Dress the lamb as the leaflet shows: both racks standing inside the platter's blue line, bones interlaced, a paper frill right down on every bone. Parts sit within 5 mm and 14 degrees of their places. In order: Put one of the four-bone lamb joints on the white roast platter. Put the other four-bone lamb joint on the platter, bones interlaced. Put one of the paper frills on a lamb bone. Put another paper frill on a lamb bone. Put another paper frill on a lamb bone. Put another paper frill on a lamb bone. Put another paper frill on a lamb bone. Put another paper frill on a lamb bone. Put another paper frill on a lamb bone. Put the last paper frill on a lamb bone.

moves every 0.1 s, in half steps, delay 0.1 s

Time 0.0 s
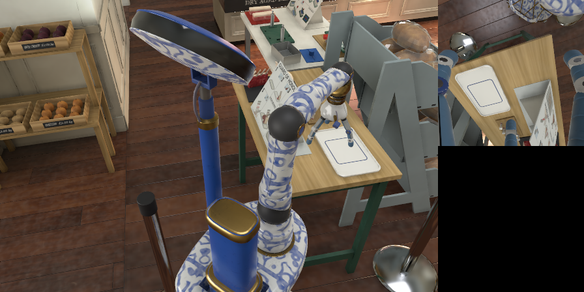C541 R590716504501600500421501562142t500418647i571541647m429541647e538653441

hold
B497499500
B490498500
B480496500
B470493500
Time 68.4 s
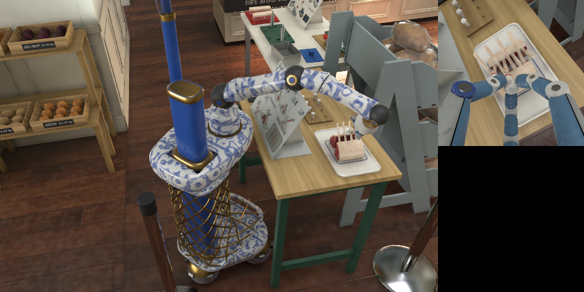C541 R634747548505577564562548437016t500484647i514508646m485509646e565687554

hold
R501502502
R497510510500504497500i496497498
R494518518501506494500
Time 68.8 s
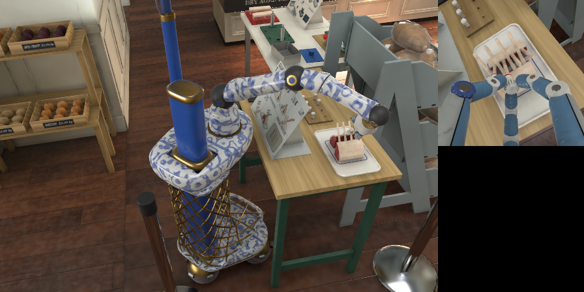C541 R634748548506577564562547437016t500485647i514508646m485509647e565688554

R495524522502504496500
R495526522i495497498m504497498
R496524518
R497516515i497499499m504498498
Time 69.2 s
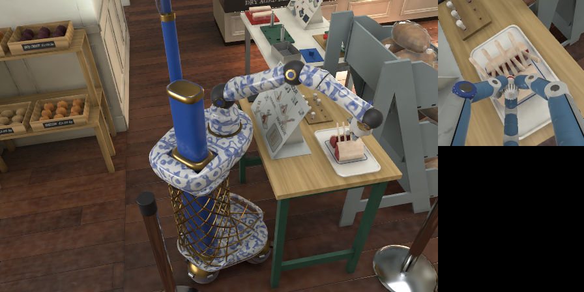C541 R633753553509575565561547437011t500487646i512506645m487508646e564683558

R499508508
hold
R500500500m503498499
hold
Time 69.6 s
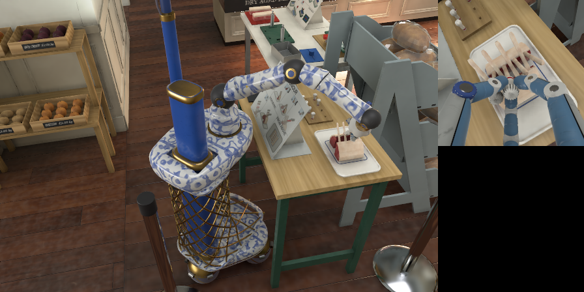C541 R633755554509576565562547437011t500487646i511506645m487507646e564683559

Ri499499499m502499499
Rt500501500i499500500m501500500
Rt500499500i501500500m499500500
Rt500498500i501501500m499501500
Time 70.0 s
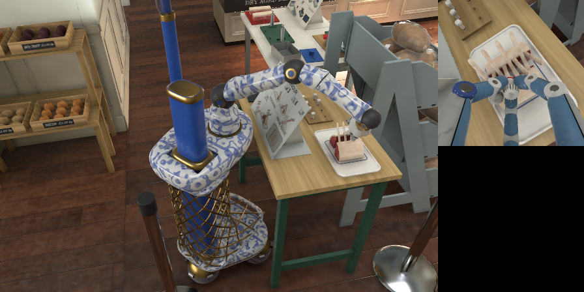C541 R633755554509576565562547437011t500487646i512506645m487508646e564683559

Rt500497500i502501500m498501500
Rt500497500i502502500m498502500
Rt500494500i506503500m495503500
Rt500491500i508505500m492504500
Rt500492500i508505501
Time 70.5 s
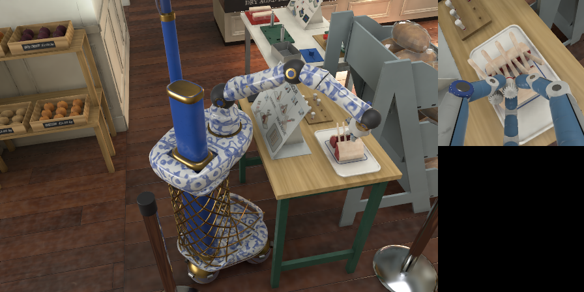C541 R633755554509576565562547437018t500483646i514508645m484509646e564683559

hold
Rt500497501
hold
hold
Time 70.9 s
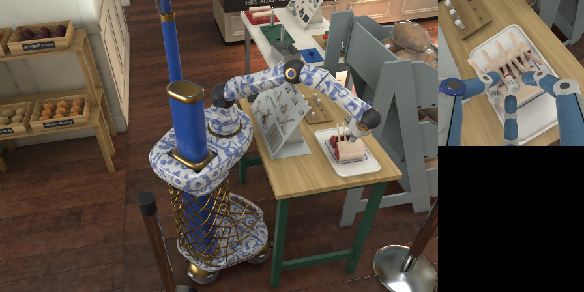C541 R633755554509576565562547437035t500474647i522513646m478513646e564683559

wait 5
R499498498
R501492492
R503488485
R501492489
hold
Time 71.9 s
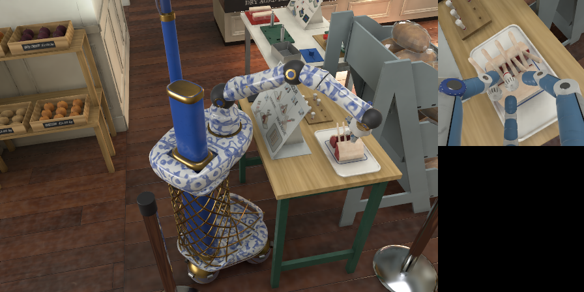C541 R633753553509576565561547436035t500474647i522513646m478513646e564684558

hold
R499482488
R498466481496500498500t500501499
R497452505486500496500m501500500
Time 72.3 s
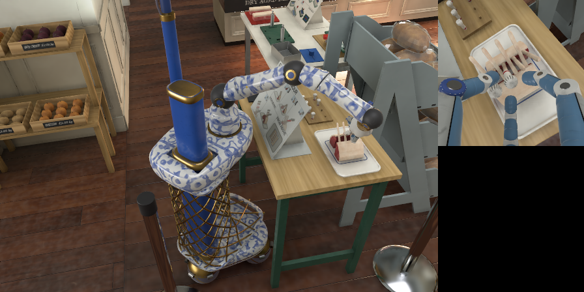C541 R633752551509576565562547436035t500474647i522513646m477513646e564684557

R494448541476500496500t500501500
R487464577473500495500e465420591
R484486596478500495500e460428595
R482502603482500496500
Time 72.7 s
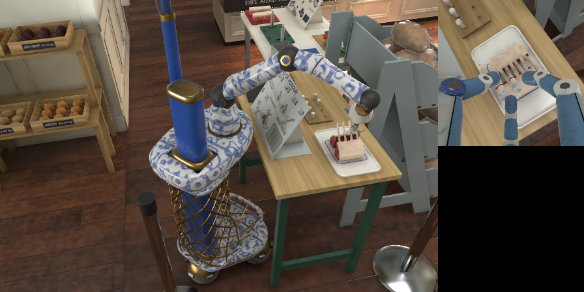C541 R631743558512584553563535431034t500475647i522513646m478513646e558671568

R481510602483500498500
R481514605485500497500
R481518605486500496500
R481522602488500497500
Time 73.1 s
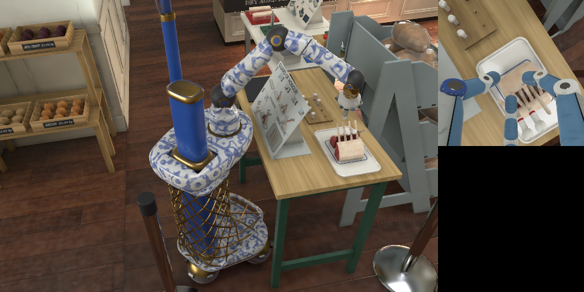C541 R628745580516589543564524427034t500475647i522513646m478513646e549660585

R483524600488500497500
R483526600488500497500
R480526600488500497500
R481530599488500497500
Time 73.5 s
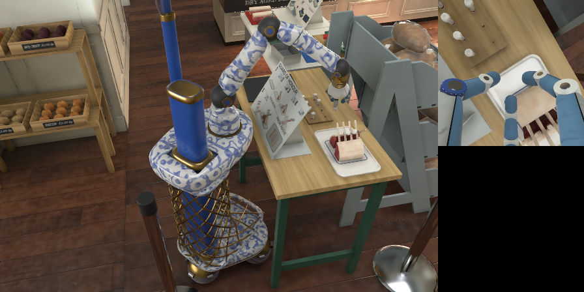C541 R624750602518592534564515425034t500475647i522513646m478513646e542656596

R481532599488502497500
R483534598488502497500
R483536598488500497500
R483538598486500496500
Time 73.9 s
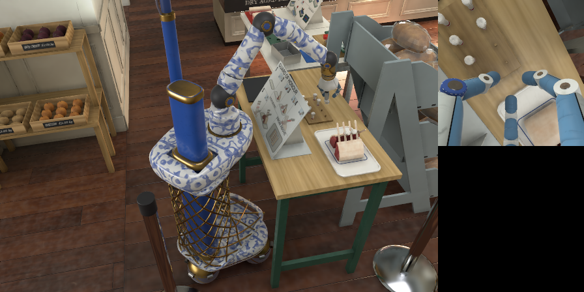C541 R620757624520595525564507423034t500475647i522513646m478513646e538656607

R483542595485500494500
R484546589485500494500
R489548580482500494500
R493542559482500494500
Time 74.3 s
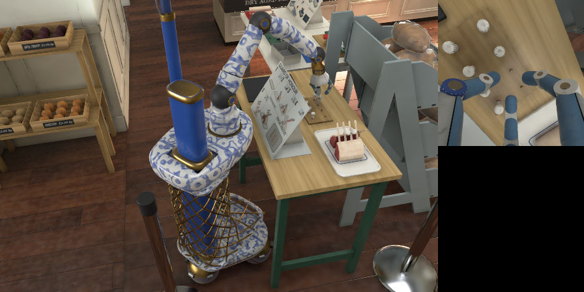C541 R617767644524596515564496423034t500475647i522513646m478513646e535662622

R496532537486500496500
R498518514493500495500
R500506503498500497500
hold
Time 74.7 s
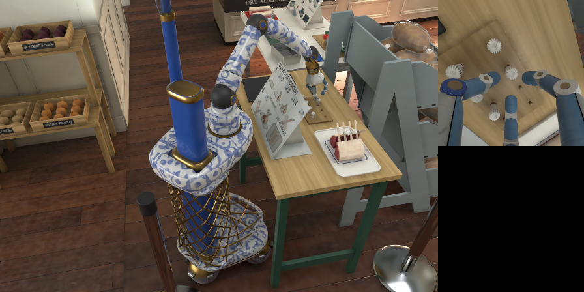C541 R616774653527596505563486424034t500475647i522513646m478513646e533669634

hold
R500500500
hold
R503508500
R510526503
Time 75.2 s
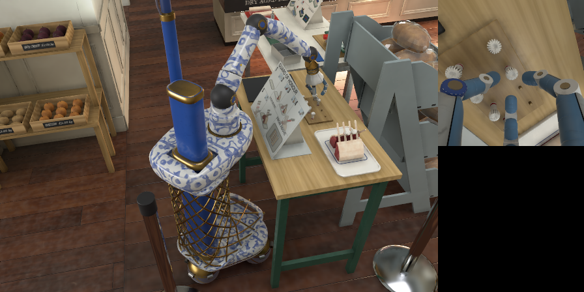C541 R616774653527596505563486424034t500475647i522513646m478513646e533669634

R512536503t500506500i496497500m504498500
R511536504t500512500i491495500m509495500
R507526502i490494500m509494500
R503512500t500503499i497498499m503498499
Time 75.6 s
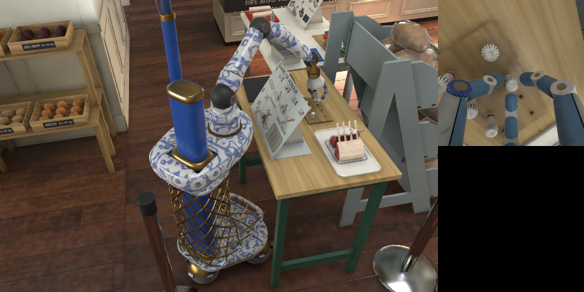C541 R618781654527596505563486424022t500483647i517510647m483510646e537673636

Rt500504497i494497497m506497497
Rt500504498
Ri494497498
hold
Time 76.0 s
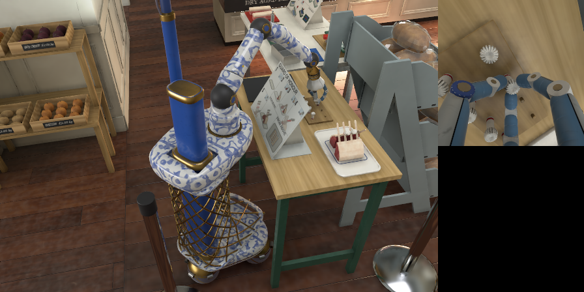C541 R618782654527596505563486424016t500485646i515508646m486508646e537674636

hold
hold
R500474500
R500450497501500502500
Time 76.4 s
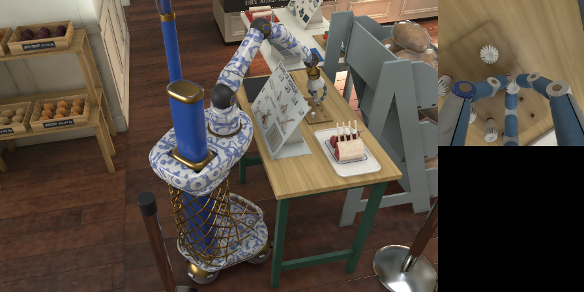C541 R618782654527596505563486424016t500486646i515508646m486508646e537674636

R502446486507500502500
R506452469514500504500
R514452443517500505500
R519448421519500505500
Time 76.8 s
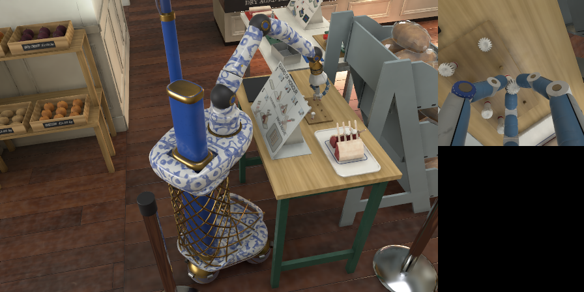C541 R619770649526596511564492423016t500486646i515508646m486508646e536667629

R521450407519500505500
R522454401517500505500e514474430
R523458400514500504500
R523462400512500503500
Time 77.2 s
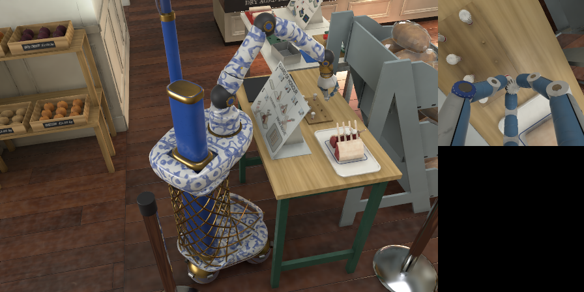C541 R624760629523594524564504423016t500486646i515508646m486509646e540659613

R523466397512500503500
R523468397512500503500
R523470397512500503500
R525472396512500503500
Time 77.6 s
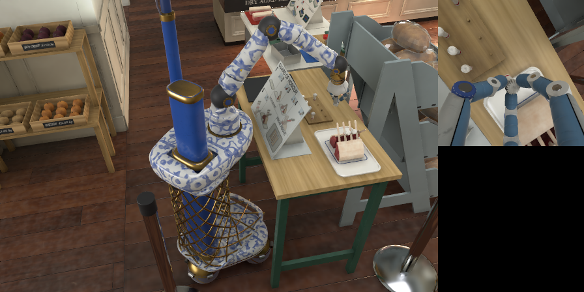C541 R628752607521592533563513424016t500486646i515508646m486509646e543657600

R524474395512500503500
R522476396514500502500
R524478395514500502500
R524480395515502503500i494498498m504497499
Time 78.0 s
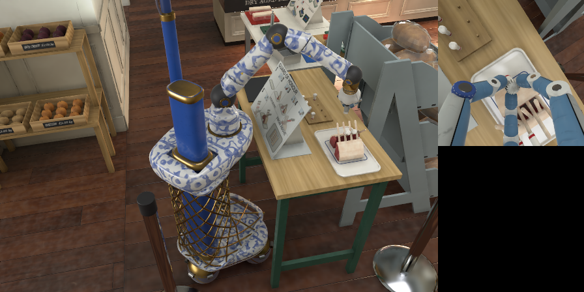C541 R633747585519589542563521425016t500486646i515508646m486509646e550661587

R524484395515502503500
R524488395517500502500
R522498396520500502500
R521508404522500503500
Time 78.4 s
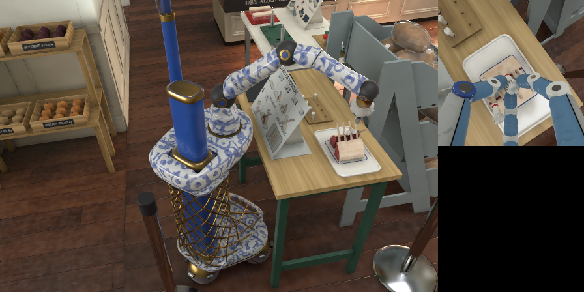C541 R638743562517584552562531428016t500486646i514509647m485508646e558670572

R514520430522500503500
R506528462522500503500
R500520487
R502508499i494497497m506498498
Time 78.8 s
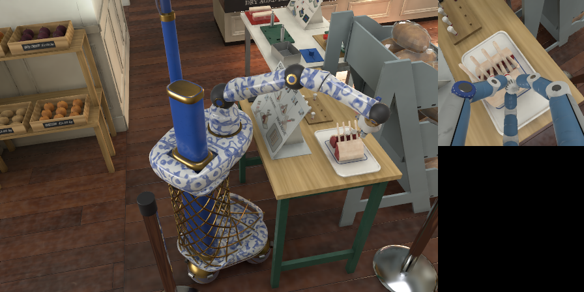C541 R640747549515575564561544434016t500486646i514509647m485508646e565687555

hold
hold
R498504504496502498500
R497506510490504497500
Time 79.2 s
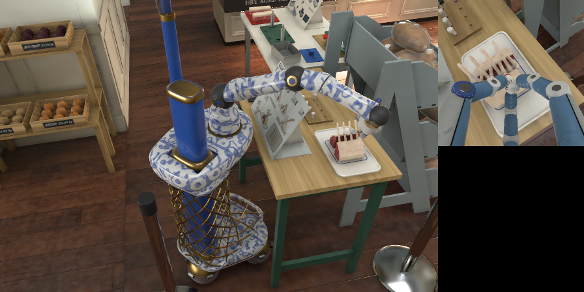C541 R641748549515575564561544434015t500486646i514508646m485508647e565688554

R497508512490504497500
R497510512492502499500
R496512511494500499500
R496512511
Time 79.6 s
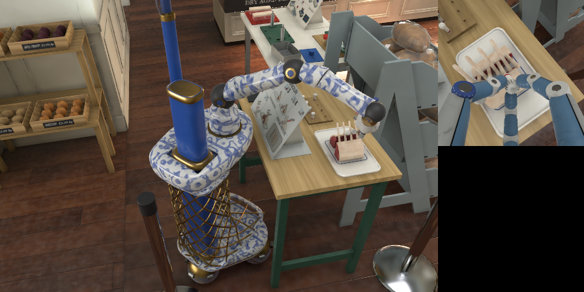C541 R640750552518579559561538430015t500486646i514508646m485508647e563682559

R499514511
R497516512
R498516514
R497514512
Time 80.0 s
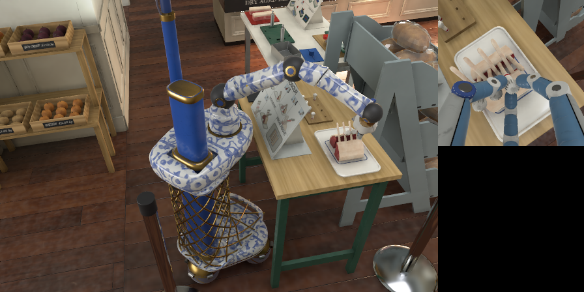C541 R639753554518579559561538430015t500486646i514508646m485508647e563681561

R498508507
hold
R500500500
Ri495496497m506497497
Rt500502499i496497498m505498498
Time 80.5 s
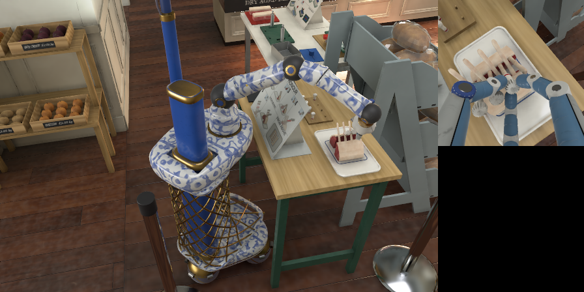C541 R639755556518579559561538430015t500486646i514508646m485508647e564681562

Rt500501499i499499499m502499499
R501500502t500499500i500501500m499500500
Rt500499500i501501500m498501500
Rt500498500i501502500m498501500
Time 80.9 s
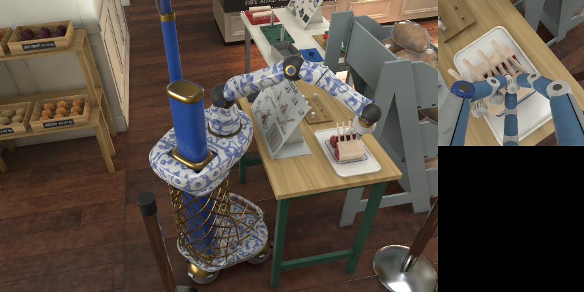C541 R639755556518579559561538430017t500484646i516509647m485508647e564681562

Rt500497500i502502500m498502500
Rt500496500i503502500m497502500
Rt500496500i502501500m498501500
R499498498
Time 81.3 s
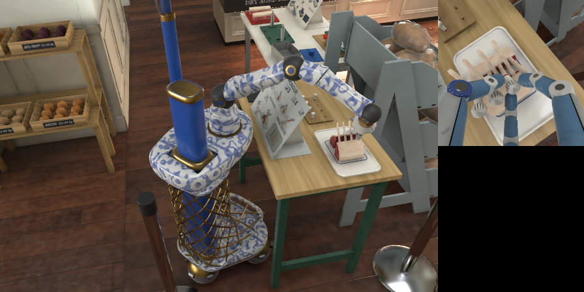C541 R639755556518579559561538430024t500481646i518511647m482510647e564681562

R496484488
R492466483497500500500t500497500i502501500m498502500
R491450507490500497500t500496500i504502500m497502500
R491444543481500495500
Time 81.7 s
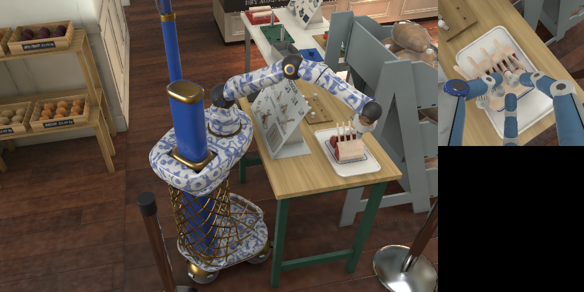C541 R638750554518580557561536430028t500478646i519511647m481511647e563680561

R484458574478500495500i502501500
R479480593482500496500
R477496600485500497500
R475506601486500498500e459458571
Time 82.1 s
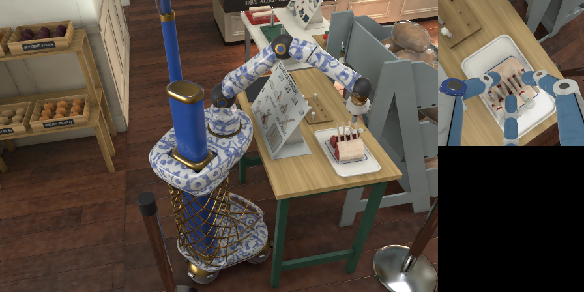C541 R635743570522586546562524425033t500475646i522513647m479512647e554665575

R474510602489500499500e461466567
R475514601489500499500
R475516601489500499500
R474518599490500497500
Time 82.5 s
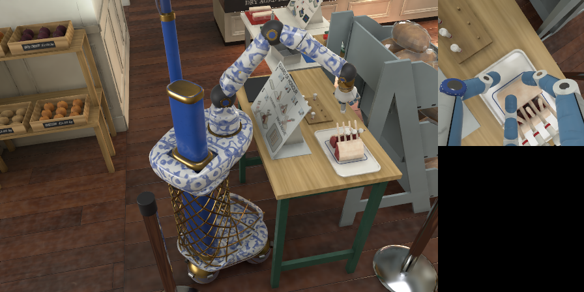C541 R630746592524590538562516423033t500475646i522513647m479512647e545657589

R474522599490500497500
R476524598490500497500
R476524598490500497500
R476526598490500497500
